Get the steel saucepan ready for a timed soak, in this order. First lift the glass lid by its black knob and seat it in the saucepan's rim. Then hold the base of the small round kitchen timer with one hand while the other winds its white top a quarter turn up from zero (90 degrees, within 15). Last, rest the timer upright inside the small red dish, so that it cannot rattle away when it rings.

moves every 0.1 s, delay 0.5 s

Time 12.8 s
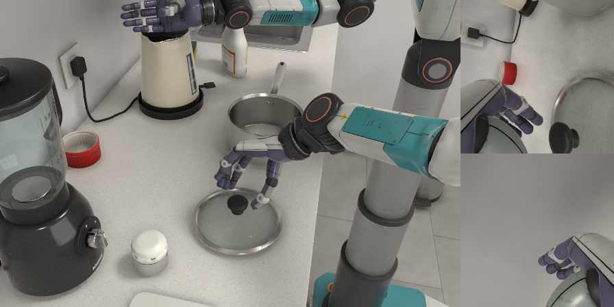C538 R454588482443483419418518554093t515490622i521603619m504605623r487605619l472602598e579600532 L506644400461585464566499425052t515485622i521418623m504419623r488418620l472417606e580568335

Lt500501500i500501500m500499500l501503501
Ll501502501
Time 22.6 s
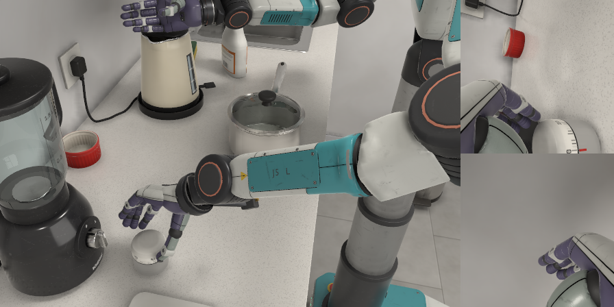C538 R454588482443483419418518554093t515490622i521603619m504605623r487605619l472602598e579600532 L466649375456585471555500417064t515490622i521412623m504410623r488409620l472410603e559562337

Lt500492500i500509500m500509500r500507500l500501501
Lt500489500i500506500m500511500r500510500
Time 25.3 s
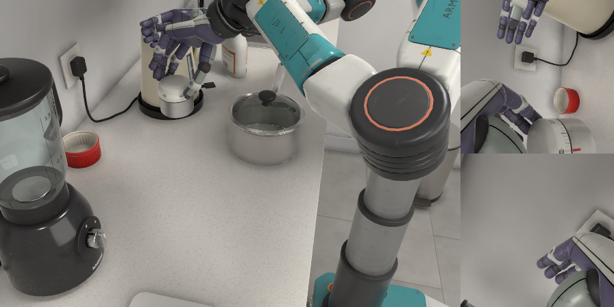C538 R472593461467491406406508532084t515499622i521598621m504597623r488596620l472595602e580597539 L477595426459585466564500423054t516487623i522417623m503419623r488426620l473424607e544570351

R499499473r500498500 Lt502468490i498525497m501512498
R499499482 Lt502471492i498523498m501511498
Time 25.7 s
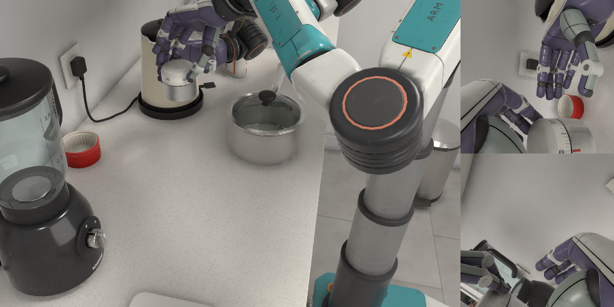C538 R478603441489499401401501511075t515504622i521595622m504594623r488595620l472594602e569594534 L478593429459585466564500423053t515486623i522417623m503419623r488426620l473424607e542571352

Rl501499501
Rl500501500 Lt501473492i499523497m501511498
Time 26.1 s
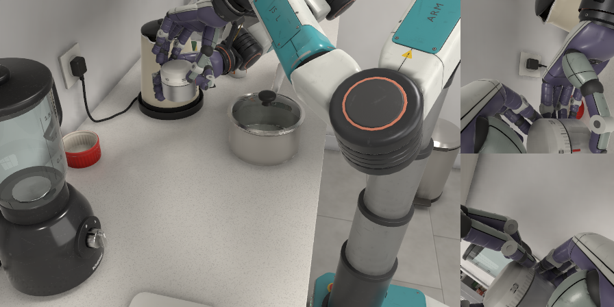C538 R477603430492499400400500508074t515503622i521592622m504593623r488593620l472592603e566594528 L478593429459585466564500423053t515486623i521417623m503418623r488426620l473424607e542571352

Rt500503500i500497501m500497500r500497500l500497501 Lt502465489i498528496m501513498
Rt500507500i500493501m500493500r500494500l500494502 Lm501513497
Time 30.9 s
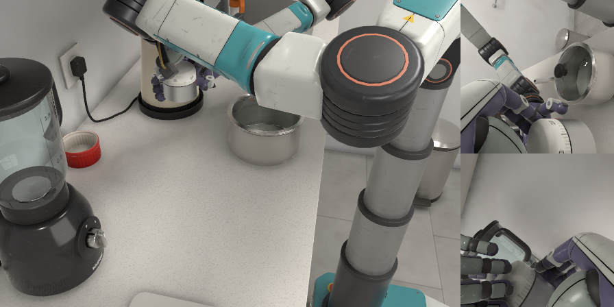C538 R477603433491500400400500509079t515501622i521596621m504595623r488593620l472593603e567593532 L478593427469585544420502440054t515487623i522418623m504419623r488426620l473424607e536558349

R523496539e527492531 L467516515500479501500
R519497533e524492524 L460519516500475501500t503471492i498523497
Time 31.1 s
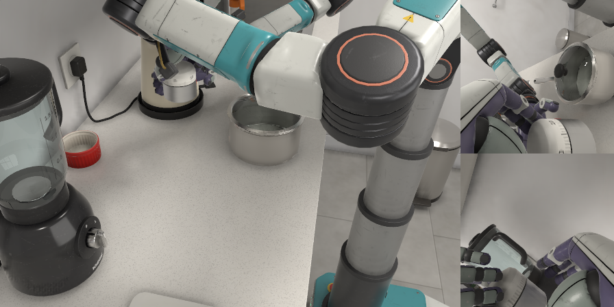C538 R479603440491500400400500509085t515498622i521599620m504598623r488598620l472596601e569592539 L478593427469585543420502440054t515487623i522418623m504419623r488426620l473424607e536558349

R515497524 L457520518500473501500
R510498516 L455521519500472501500
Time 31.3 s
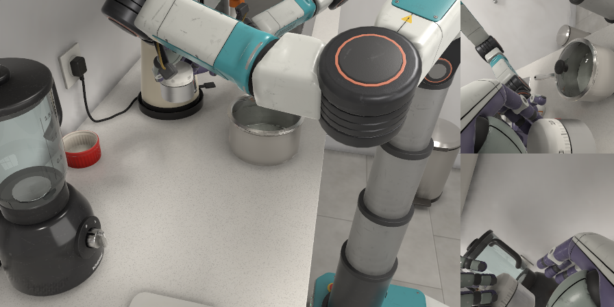C538 R482602450491500400400500509085t515498622i521599621m504598623r488598620l472596601e574589547 L475595428467585541424502435054t515487623i522418623m504419623r488426620l473424607e535559350

R506499509 L454521520500471501500
R503499504 L454520520500471501500
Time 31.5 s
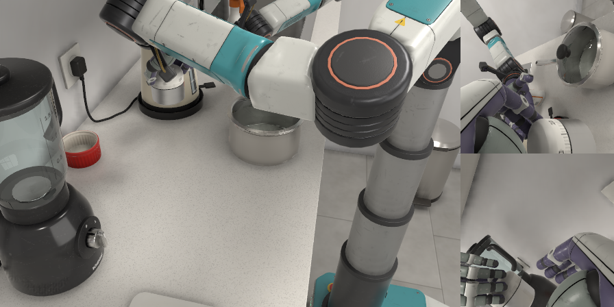C538 R487601459491500400400500509085t515498622i521597621m504598623r488598620l472596601e580587555 L468598431461585537434502425054t515487623i522418623m504419623r488426620l473424607e533561353

L455521520500472501500
L454521520500472502500m501510498
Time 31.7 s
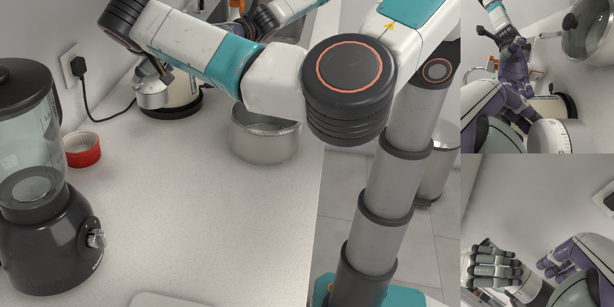C538 R491601466491500400400500509085t515497622i521597621m504598623r488598620l472596601e584586559 L459603435455585528449502414054t515487623i522418623m504419623r488426620l473424607e531564358

L456521519500471502500
L460523518500472501500
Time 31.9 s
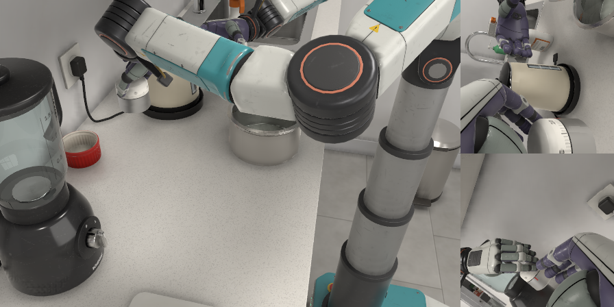C538 R493600469491500400400500509085t515497622i521597621m504598623r488598620l472596601e586585560 L446609439449585515474501404054t516487623i521417623m504419623r488426620l473424607e527567364

L468525514500475501500t501472492
L479526510500478502500
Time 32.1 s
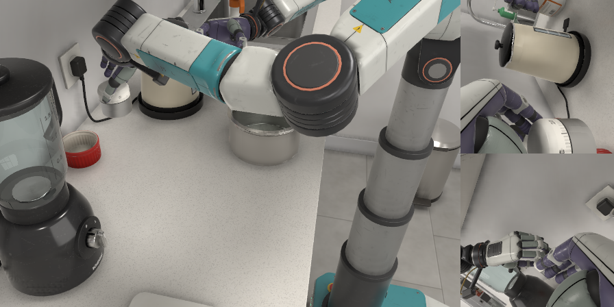C538 R493600470491500400400500509085t515497622i521597621m504598623r488598620l472596601e586585561 L438613442447585507489501401054t516487623i521417623m504419623r488426620l473424607e524569372

L489522506500483502500
L496517502499488501500
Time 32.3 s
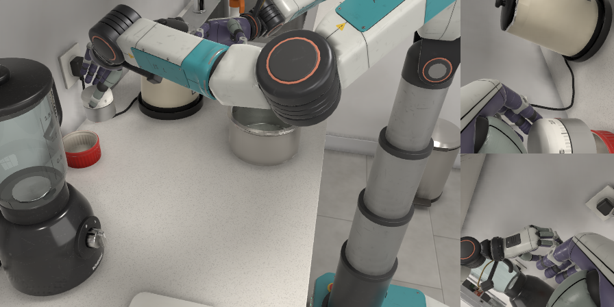C538 R493600470491500400400500509085t515497622i521597621m504598623r488598620l472596601e586585561 L428618446447585495510501401054t516487623i521417623m504419623r488426620l473424607e520571382

L499511500499493501500
hold
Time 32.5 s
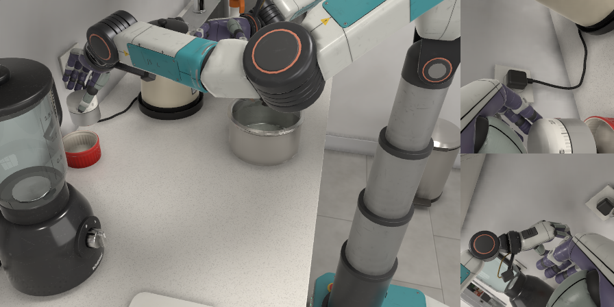C538 R493600470491500400400500509085t515497622i521597621m504598623r488598620l472596601e586585560 L420623449449585485530501405054t516487623i521417623m504419623r488426620l473424607e518572393

hold
L501498500500500500500
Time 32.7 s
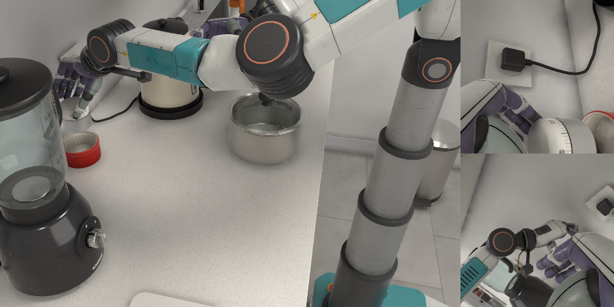C538 R493601470491500400400500509085t515497622i521597621m504598623r488598620l472596601e586585560 L416629451451584477544502410054t516487623i521417623m504419623r488426620l473424607e518573400

L501499500
L501503499
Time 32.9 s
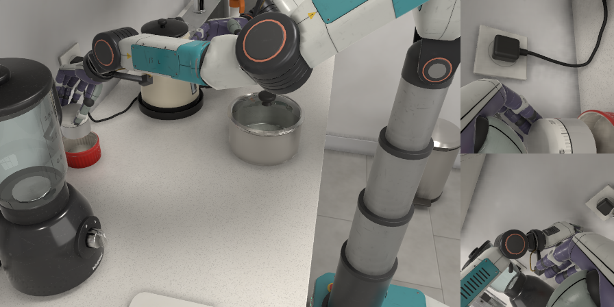C538 R493600470491500400400500509085t515497622i521597621m504598623r488598620l472596601e586585560 L416633451453584473551501414054t516487623i521417623m504419623r488426620l473424607e518574403

L501509499499500501500
L501515498498500501500
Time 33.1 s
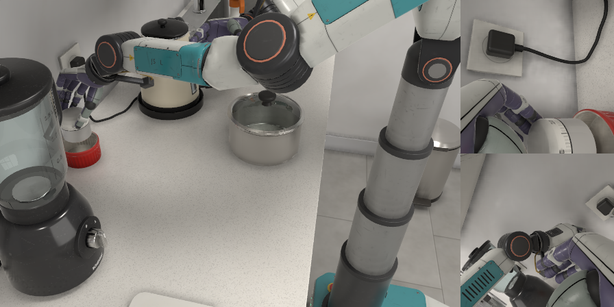C538 R493600470491500400400500509085t515497622i521597621m504598623r488598620l472596601e586585560 L416633451453584472552501415054t516487623i521417623m504419623r488426620l473424607e518574403

L501520499499500501500
L501521500
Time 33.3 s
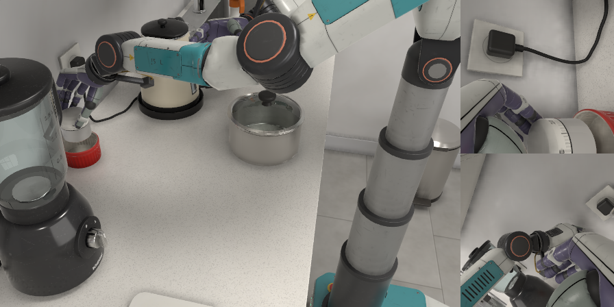C538 R493600469491500400400500509085t515497622i521597621m504598623r488598620l472596601e586585560 L416633451453584472552501415054t516487623i521417623m504419623r488426620l473424607e518574403

L501518500
L500512500
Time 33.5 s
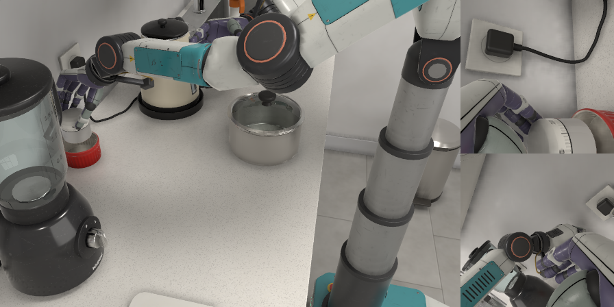C538 R493600469491500400400500509085t515497622i521597621m504598623r488598620l472596601e586585560 L416635451453583472552501415054t516487623i521417623m504419623r488426620l473424607e518575404

L500509500
L501505500t500471492
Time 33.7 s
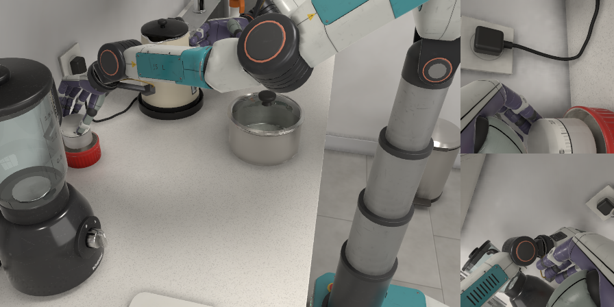C538 R493600469491500400400500509085t515497622i521597621m504598623r488598620l472596601e586585560 L416640450452583471552500415054t516487623i521417623m504419623r488426620l473424607e519575406

L501502500
hold
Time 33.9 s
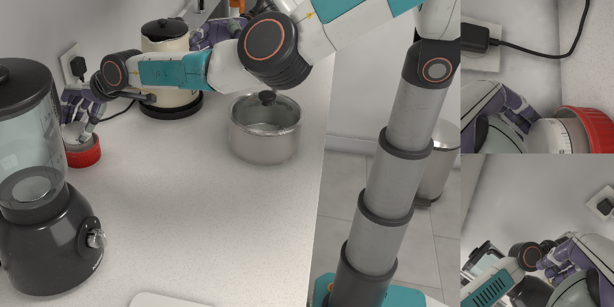C538 R493600470491500400400500509085t515497622i521597621m504598623r488598620l472596601e586585560 L416644450452583471552501415054t516487623i521417623m504419623r488426620l473424607e519576409

hold
hold
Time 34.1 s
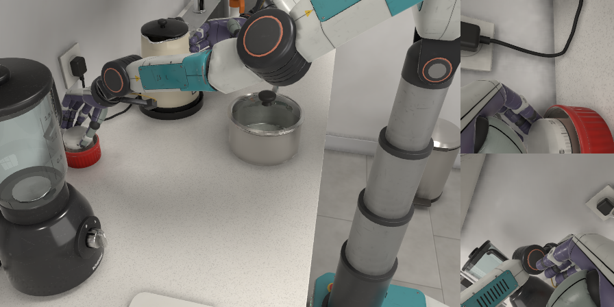C538 R493600469491500400400500509085t515497622i521597621m504598623r488598620l472596601e586585560 L416647451452583471552501415054t516487623i521417623m504419623r488426620l473424607e518575411

L500499500t500485497i499511499m501505499
Lt501500500i500499500m500501500
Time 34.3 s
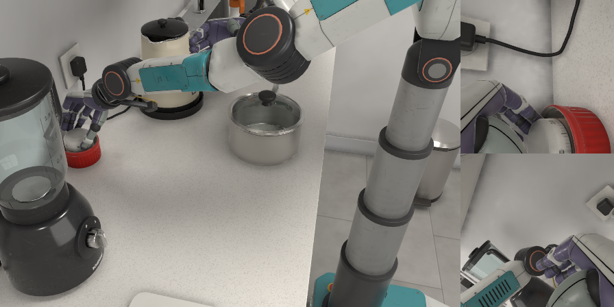C538 R493600470491500400400500509085t515497622i521597621m504598623r488598620l472596601e586585560 L416647450452583471552501415054t515487623i521417623m504419623r488426620l473424607e518575412

Lt500501500m500499500r500499500l500499500
Lt500501500
Lt499500500i499500500m500499500r500498500l500498500
